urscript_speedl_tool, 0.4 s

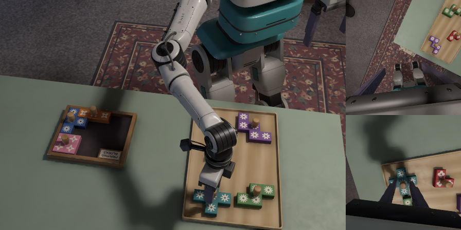R 113 1046 577, 0 100 0, 43 0 91, 44. L 463 816 980, 0 100 0, -90 0 -44, 128. Base. Camera 1098, 0 77 63, 100 0 0

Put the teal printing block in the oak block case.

speedl(in_tool([0.001, 0.000, 0.015, 0.00, 0.00, 0.00]), a=5) # right
rq_move(246) # right
speedl(in_tool([0.000, 0.000, 0.000, 0.00, 0.00, 0.00]), a=5) # left
rq_move(0) # left
set_base([0.000, 0.000, 0.000])
